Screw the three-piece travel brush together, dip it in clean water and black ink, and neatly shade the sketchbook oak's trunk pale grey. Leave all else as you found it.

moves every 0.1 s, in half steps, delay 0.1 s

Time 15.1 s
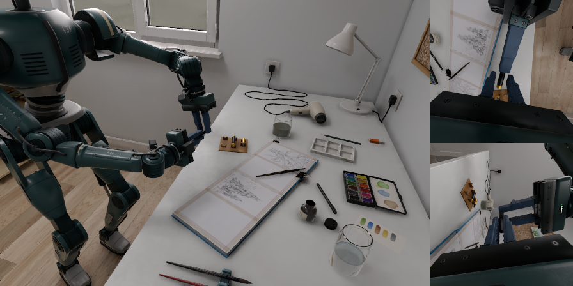C531 R492617454558500581478404516009e386604413 L494616457523596484420528554025e466580537

R500500500462500451500 L496472515491450506500e498502502
R500500500446500426500 L499474516487436508500e499504504
R500500500441500418500 L503482520483424509500
R500500500440500416500 L506490525481418509500
R500500500438500417500 L511494531481416509500
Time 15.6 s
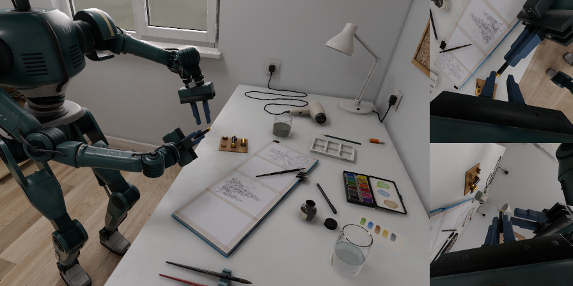C531 R492617454559501581435441548009e385605414 L494609461525596485403525502025e465581539

R500502502438500417500 L513498534481416509500
R500500502438500417500 L516502538479416509500
R500500500440500416500 L519508542479416507500
R500500500440500416500 L521512543479414507500
R500500500438500417500e502500512 L523514545479414507500e483522523
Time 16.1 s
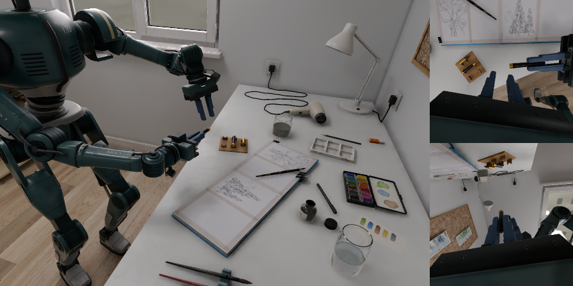C531 R492617454558500581423530556009e386605415 L498610471528595488429512431025e462585546

R500500500438500417500 L523518545479416505500
R500500500438500417500 L526522547477416506500
R500500500440500416500 L528524546477416506500
R500500500440500414500 L530526548477416506500
R500500500438500415500 L530530546476418504500
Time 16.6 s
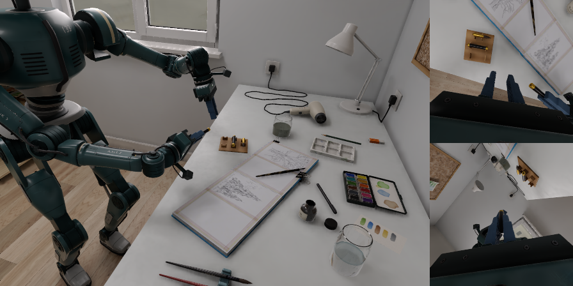C531 R492617454558500581474595519009e386605417 L504615483530595490497491400025e457590552

R500500500438500417500 L527534544476418504500
R502500500438500417500 L527534540476416504500
R502500500440500416500 L528536536474416502500e476532504
R500498500440500416500 L530540534474418502500
R500500500438500417500 L527544532474420502500
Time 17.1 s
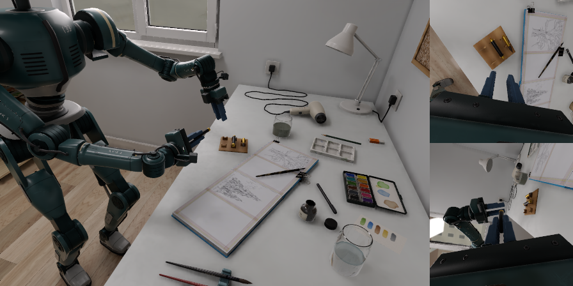C531 R492617454558500581546582466009e386605417 L512624494533594493566472430025e451597555

R500500498438500415500 L528546526476424502500
R500500500438500415500 L525548520480436501500
R500500500440500416500e502500510 L523546515484452501500
R500500500440500416500 L518536511490468500500
R500500500438500417500 L511524506494482499500
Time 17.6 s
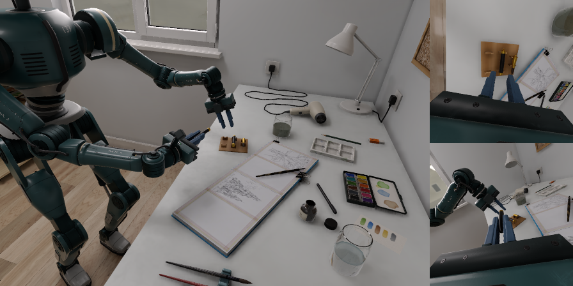C531 R492617454558500581581502442009e386605418 L519636500535593495592465483025e446603552

R500500500438500417500 L507512503498492498500
R500500500438500417500
R500500500440498416500
R500500500438498417500
R500500500451500435500
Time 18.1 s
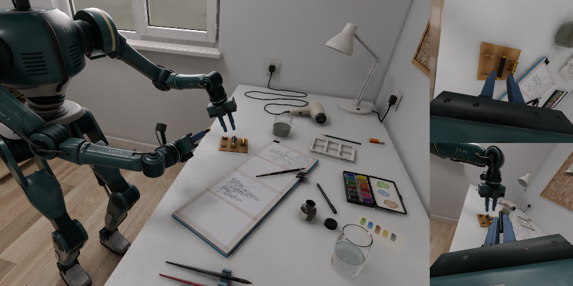C531 R492617454558500581550421465009e386605418 L520639500536593496593464489025e446604552

R500500500476500465500
hold
hold
hold
L504512499
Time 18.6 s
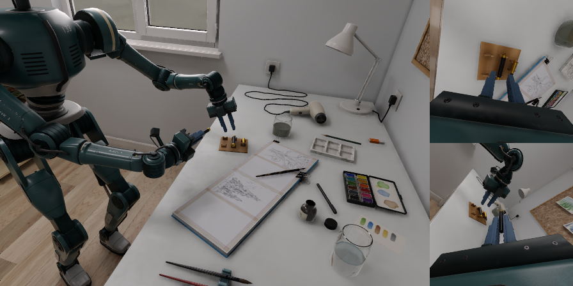C531 R492617454558500582530407479009e386605418 L520638500536593496592464489025e446604552

L510524498
L514540498
L518550499
L518550499
L516540498
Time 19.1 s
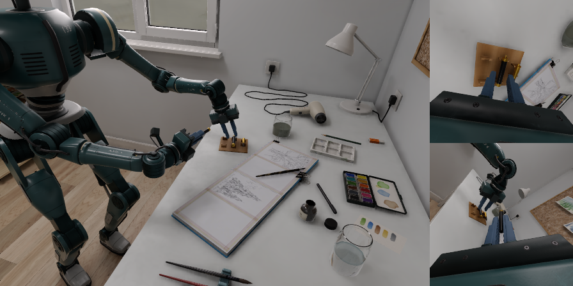C531 R492617454558500581530407479009e386605418 L523649500536593496593464488025e446606549

L510526498
L506516501
Le505496503
hold
L500500500
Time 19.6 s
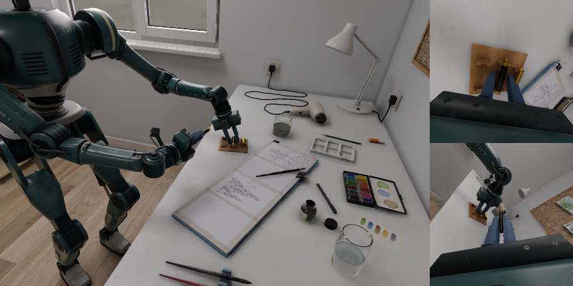C531 R492617454558500582530407479009e386605418 L525653500536593496592464488025e446606548

hold
L500500500500500500475
hold
hold
hold
hold
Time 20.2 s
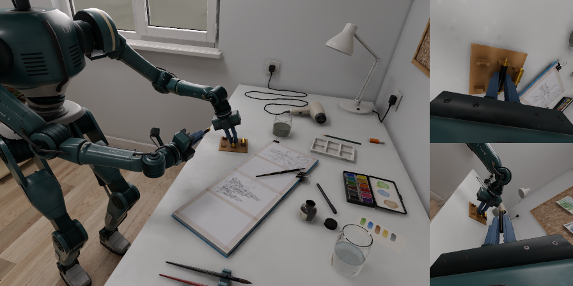C531 R492617454558500582530407479009e386605418 L525653500536593496592464488012e446606548

L500492500
L500484500500504502500
L500470498504514501500
L500460498508526499500
L497452496514542498500
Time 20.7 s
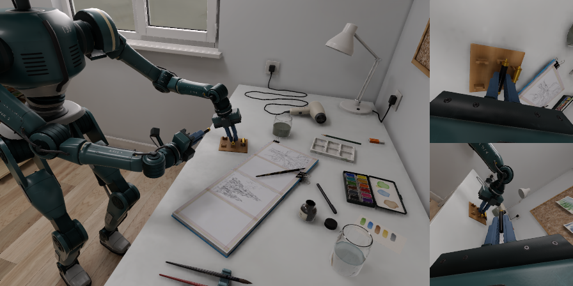C531 R492617454558500582530407479009e386605418 L525648499535593495592464482012e448603549

L495450497520558499500
L497448494524574500500
L494452491526582500500
L492456489526584498500
L490460487526584496500
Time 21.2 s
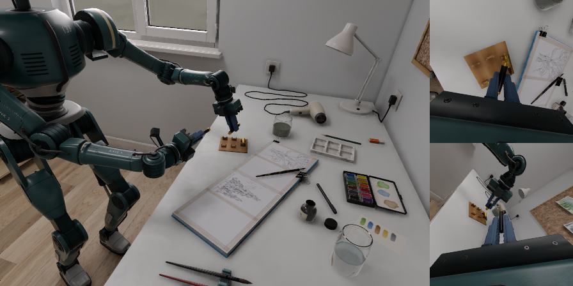C531 R492617454558500582530407479009e386605418 L524635498533594493563473427012e453594554

L492460487526586496500
L489464483526586496500
L487468482526586496500
L487470482525586494500
L487472480523586494500
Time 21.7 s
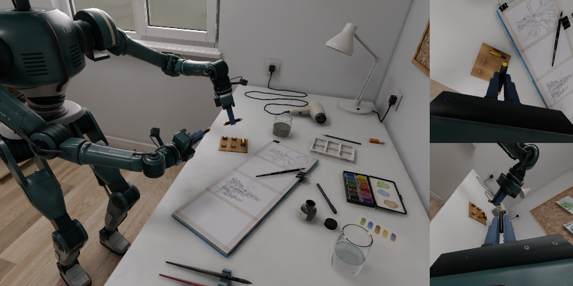C531 R492617454558500582530407479009e386605418 L521626494530595491491493401012e457586556

L484476478523586494500
L484478478523586494500
L484480476521586493500
L484484474521586493500
L482488475521586493500
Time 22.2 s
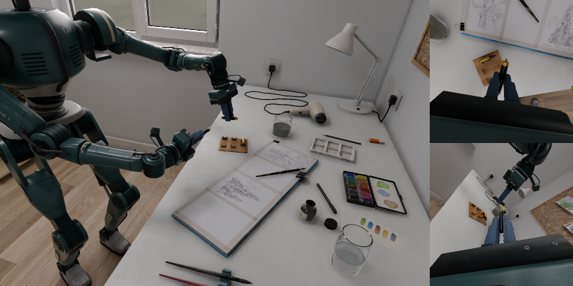C531 R492617454558500582530407479009e386605418 L517620488527595488424514437012e460581555

L482490475521586493500
L482492475521586491500
L482494473519586491500
L479496471519584491500
L477500469517578491500
